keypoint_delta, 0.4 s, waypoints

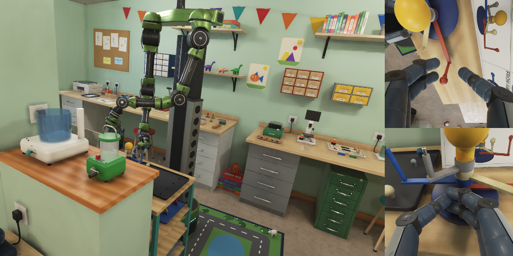R -306 650 1378, -30 36 -88, -94 0 33, 0, tips 0 -5 144, 12 4 146, -12 3 144. L -438 526 1358, 5 99 15, -75 14 -64, 27, tips 0 23 145, 12 -21 147, -12 -22 147. Base. Camera 1443, 3 29 96, 99 -11 0

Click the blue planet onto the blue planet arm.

R498505503506503500497503503t500500500i500500500m500503502 L584504386502501472448502513t500500499i500500500m500500500 B500500500
